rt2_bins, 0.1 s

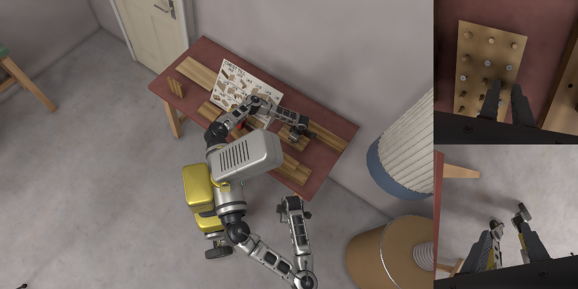R 300 -148 211, 0 0 -100, -33 -94 0, 45. L 524 289 53, 0 0 -100, -76 -65 0, 18. Base. Camera -37 -377 1580, 6 43 -90, 98 -18 -2

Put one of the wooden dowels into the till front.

0 128 128 128 128 128 128 151 128 128 127 128 128 128 214 128 128 128
